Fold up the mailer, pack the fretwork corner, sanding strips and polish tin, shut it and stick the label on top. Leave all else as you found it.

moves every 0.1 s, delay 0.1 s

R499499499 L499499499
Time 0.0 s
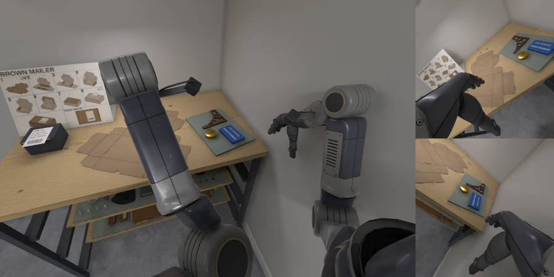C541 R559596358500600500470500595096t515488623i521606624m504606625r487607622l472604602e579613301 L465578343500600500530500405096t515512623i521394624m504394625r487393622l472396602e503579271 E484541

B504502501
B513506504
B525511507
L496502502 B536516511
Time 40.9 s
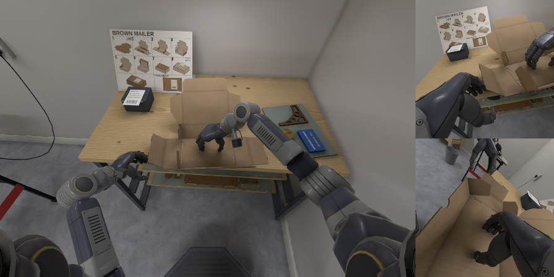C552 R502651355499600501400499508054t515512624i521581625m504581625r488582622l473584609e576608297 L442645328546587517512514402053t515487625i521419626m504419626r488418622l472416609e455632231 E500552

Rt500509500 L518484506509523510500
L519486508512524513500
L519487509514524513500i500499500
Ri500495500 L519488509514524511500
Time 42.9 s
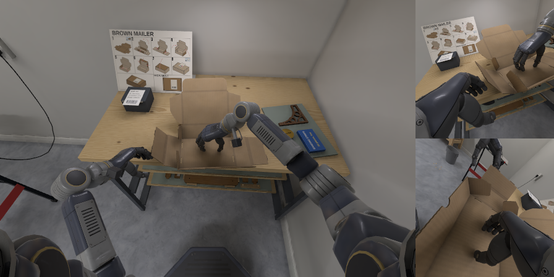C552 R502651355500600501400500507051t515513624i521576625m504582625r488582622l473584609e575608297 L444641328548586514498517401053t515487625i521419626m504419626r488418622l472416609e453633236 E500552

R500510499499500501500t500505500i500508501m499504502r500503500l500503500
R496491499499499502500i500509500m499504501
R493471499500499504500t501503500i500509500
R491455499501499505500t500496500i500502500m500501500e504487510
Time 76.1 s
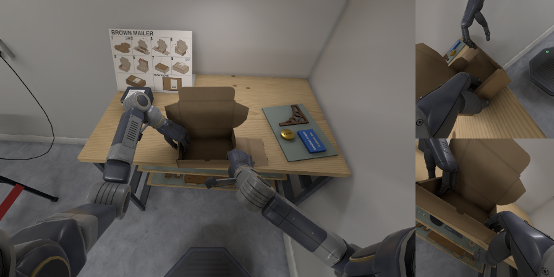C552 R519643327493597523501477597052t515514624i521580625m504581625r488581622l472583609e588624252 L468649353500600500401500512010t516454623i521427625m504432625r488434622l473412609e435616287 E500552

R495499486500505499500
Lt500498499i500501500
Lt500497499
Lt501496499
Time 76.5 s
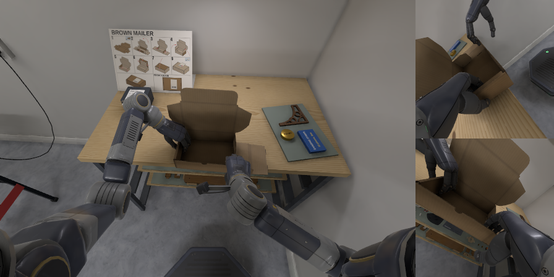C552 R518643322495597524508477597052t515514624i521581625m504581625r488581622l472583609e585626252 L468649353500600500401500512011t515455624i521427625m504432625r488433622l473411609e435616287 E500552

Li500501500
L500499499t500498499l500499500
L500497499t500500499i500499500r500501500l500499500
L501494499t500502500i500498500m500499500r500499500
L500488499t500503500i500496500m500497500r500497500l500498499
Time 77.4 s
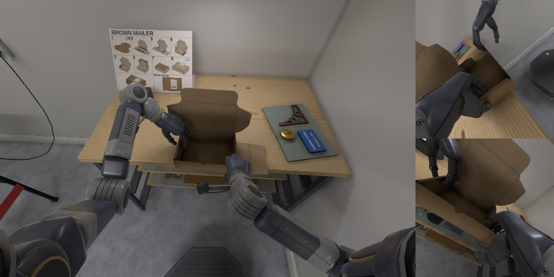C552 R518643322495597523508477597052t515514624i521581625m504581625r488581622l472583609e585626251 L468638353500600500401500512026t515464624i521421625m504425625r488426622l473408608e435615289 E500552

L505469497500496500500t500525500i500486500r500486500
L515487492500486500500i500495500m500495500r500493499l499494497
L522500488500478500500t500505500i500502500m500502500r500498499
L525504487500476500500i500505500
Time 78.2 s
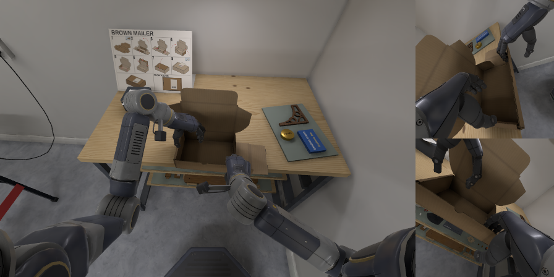C552 R518643322495597523508477597052t515514624i521581625m504581625r488581622l472583609e585626252 L483630346500600500408500462067t515494625i521412625m504412625r488412622l472399603e441622280 E500552

R528502508501501506500 L503538498500498500500l501506503
R532502509501501506500 L500541499
R532501509501501506500 L499535499l500504502
R531502508501500506500 L499525499l500504502
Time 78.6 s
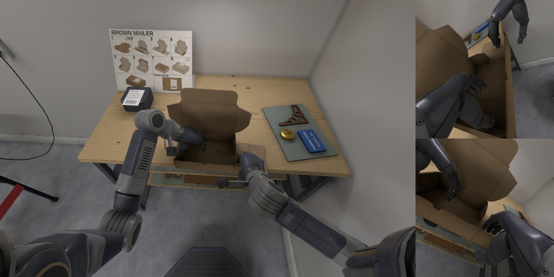C552 R530644326487596525511477597052t515514624i521581625m504581625r488581622l472583609e598619249 L484646345499600500410499457067t515494625i521413625m504412625r488412622l473405607e443627271 E500552

R525501506502500505500 L499517499l500505502
R513501502 L500515499
R503500500 L499514498
R499500501 L498515498
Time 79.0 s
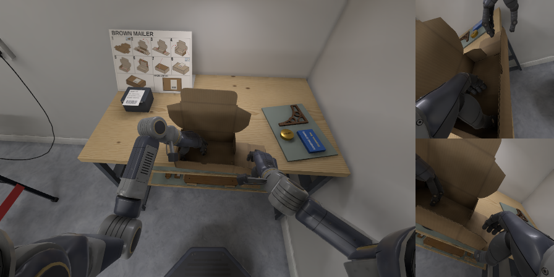C552 R538645330482595526513476596052t515514624i521581625m504581625r488581622l472583609e607611244 L484652347500600501410501457066t515495624i521414625m504414625r488412622l473410609e443628269 E500552

hold
Lm500498501
Li499499500
Lt500498500
Li499498500m500497501
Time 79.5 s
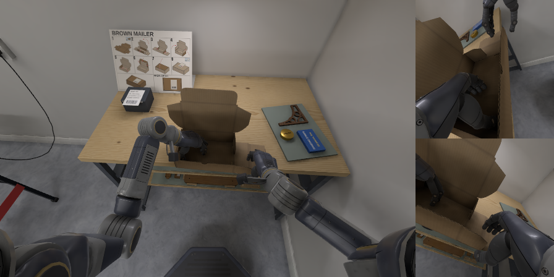C552 R538644330482595526513476596052t515514624i521581625m504581625r488581622l472583609e607611245 L484651347500600501410501457066t515495624i521413625m504414625r488412622l473410609e443628270 E500552

R498500502
R497500503
Lm501497501
hold
Lt500498501
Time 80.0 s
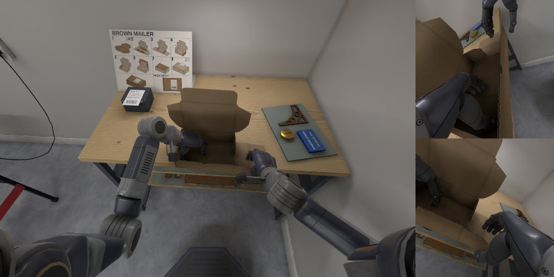C552 R537644330482595526513476596052t515514624i521581625m504581625r488581622l472583609e606612245 L484651347500600501410501457066t515494624i521413625m504413625r488412622l473410609e443628270 E500552

hold
R501502512499500501500
R503505526498500503500 Lt500498500m500496501
R499506533497500504500 Lt500498500
R493503534497499505500
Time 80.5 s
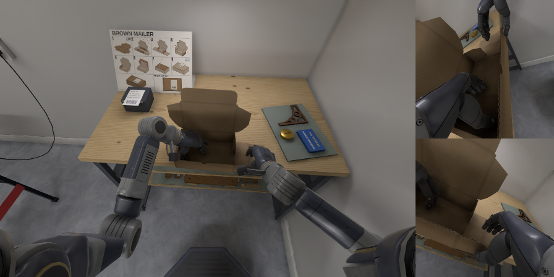C552 R538646337479595524513478597053t515513624i521581625m504581625r488581622l472583609e606612248 L484651347500600501410500457066t515494624i521413625m504413625r488412622l473410609e443628270 E500552

R485501530497499506500
R477500526497499505500e487505531
R470501518496499501500e484505535 Li499499501m500496502
R466502510495499498500e480503537 Lt500497501
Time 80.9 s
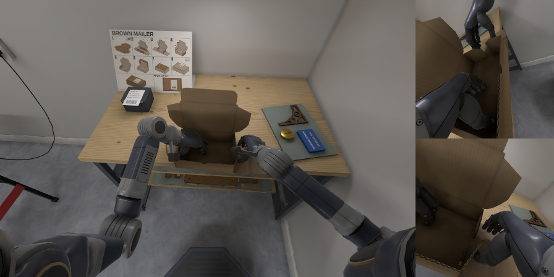C552 R530646349472594518513485598054t514512624i521581625m504581625r488581622l472583609e601614261 L484651347500600501410500457066t515494624i521413625m504413625r488412622l473410609e443628269 E500552

R465502501494499495500e479502535
R468502493494499493500t502502500e479500532
R472501487494499492500e481499527 Lt499498501i499495500
R476501484495499492500e482498523 Lt500494500i499499500m500501500
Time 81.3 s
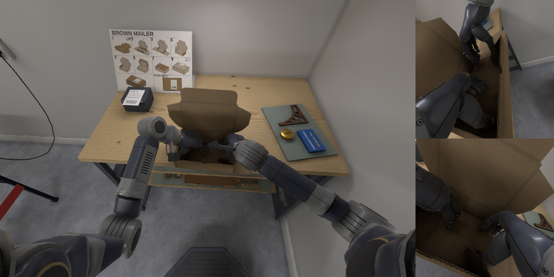C552 R516647347480598509510493599052t515514624i521580625m504581625r488581622l472583609e592615276 L484651347500600501410501457066t515494625i521413626m504413626r488412622l473410609e443628269 E500552

R485501488497499494500 Lt500488499i500503499m500503499
Rt502497500 Lt501480498i500508499m500505499
R504497503499500500500 Lt501474497i500511499m500506499
R512492511t503493500 Lt501479498i499509500m500503500
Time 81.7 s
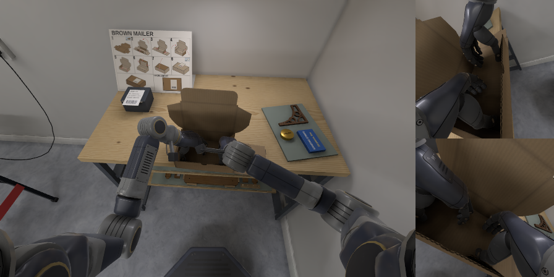C552 R512647343487599505508496600048t514518624i521580625m504581625r488581622l472583609e586614282 L484651347500600501410500457065t515494624i522412625m504416625r488412622l473410609e443628269 E500552

R516484512502501502500t501494500 Lt500487499i499508500m500499500
R518477509503501504500 Lt500494500i500506500
R513472501504501506500e513496492 Lt500498501i500504501m500497501
R509469496505501507500t499500500 Lt500499501i500503501m500497501
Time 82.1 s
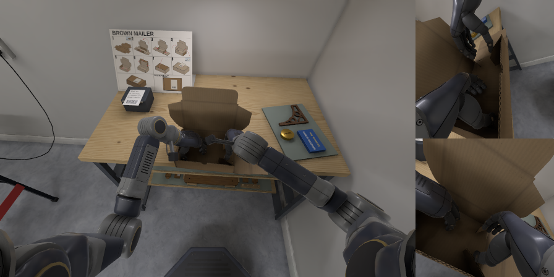C552 R518639347482598507509494599054t516511624i521580625m504581625r488581622l472583609e590613281 L484651347500600501410500457059t515489624i521413625m504417624r488412622l473410609e443628270 E500552

R513477498510503506500t499501500 Lt500500501i500501501
R519488505517505504500t499502500 Lt500501500m500497500
R523494510521506503500e508513456 Li500499500
R523495512521506503500e505512456 Lt500502500
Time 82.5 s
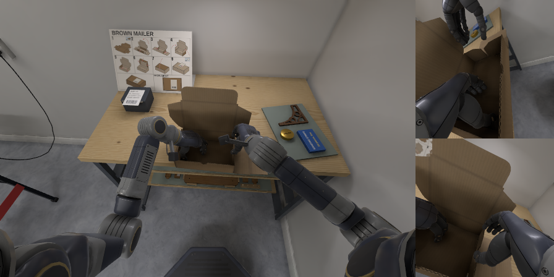C552 R524630348475593527516476596053t515512624i521580625m504581625r488581622l472583609e595615272 L484651347500600501410501457061t516490624i521415626m504415625r488412622l473410609e443628270 E500552

R519497515519506503500e498511465
R514501520516505502500
R509504524513504500500
R507505524510504499500 Lt500502500
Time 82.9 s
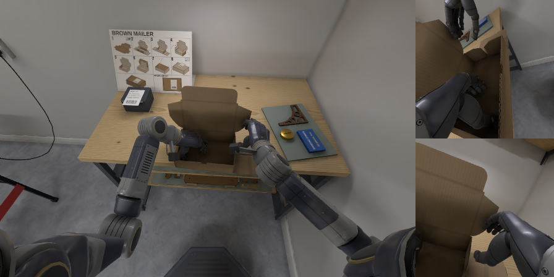C552 R532629357475581553524452585052t515513624i521580625m504580625r488581622l472583609e595619257 L484651347500600501410501457061t515490624i521415625m504414625r488412622l473410609e443628270 E500552

R510503502500502499500
R515501473490499499500
R518499457484497498500e535475486
R518500453482497498500e536471487
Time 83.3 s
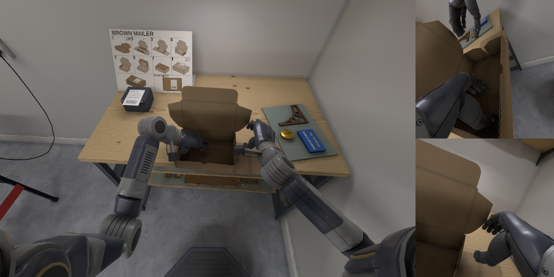C552 R538630353477583550525455586053t515513624i521580625m504581625r488581622l472583609e597619253 L484651347500600501410501457061t516490624i521415625m504414625r488412622l473410609e443628269 E500552

R518504454483498499500e531472483
R521509458484499499500 Lt500502501i500498500
R525516464486501499500
R527522469489503499500e518473469
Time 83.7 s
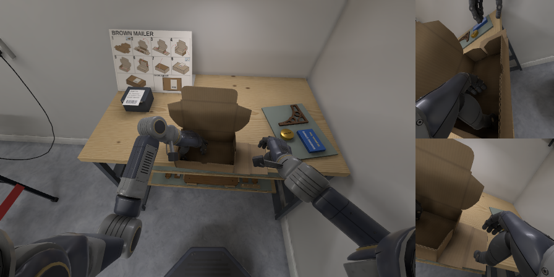C552 R547632334478593530522475594053t515513624i521580625m504581625r488581622l472583609e610607245 L484651347500600501410501457061t515490624i521415625m504414625r488412622l473410609e443628269 E500552

R528525472491504499500e523462476
R528524474492504500500e524454485
R520517483494503500500e517466493
Re507486499
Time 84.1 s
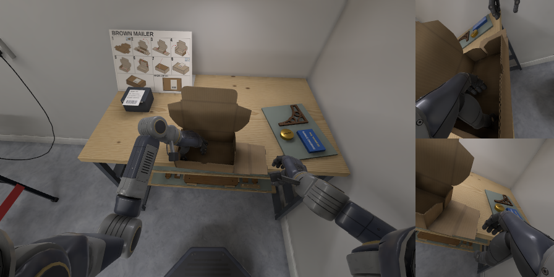C552 R560643322480596519528487595053t515513624i521580625m504581625r488581622l472583609e619592234 L484651347500600501410500457061t515490624i521415625m504414625r488412622l473410609e443628270 E500552

hold
R498500500
R499500500
hold
R498499502
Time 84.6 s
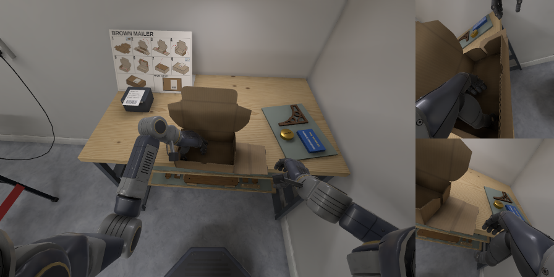C552 R561643321480596518528488595053t515513624i521580625m504581625r488581622l472583609e621589233 L484651347500600501410500457061t515490624i521415625m504414625r488412622l473410609e443628270 E500552

R496498504501499499500
R493495506502497499500
R491492510503496498500e497509506
R488489513505495497500e494515507
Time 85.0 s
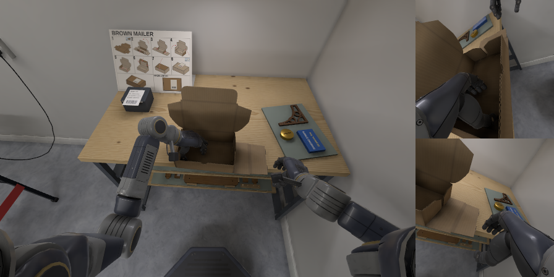C552 R559642323481596519526486596053t515513624i521580625m504581625r488581622l472583609e621589235 L484651347500600501410500457061t515490624i521415625m504414625r488412622l473410609e443628270 E500552

R484486515506494497500e493516510
R481483517507493496500e491518513
R479480519508492495500e489521515
R478477519508492494500e486524516
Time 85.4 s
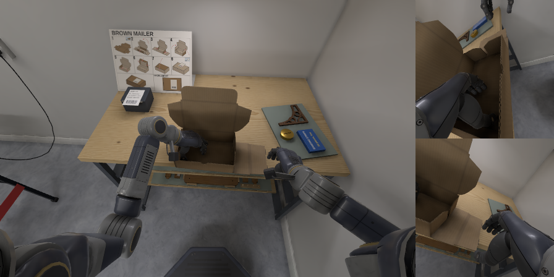C552 R553636329483595526517477596053t515513624i521580625m504581625r488581622l472583609e618596239 L484651347500600501410500457061t515490624i521415625m504414625r488412622l473410609e443628270 E500552

R478475519509492494500e483526516
R477474518510492494500e480527516
R477473516510493494500e476528516
R479472514509494493500e471529515
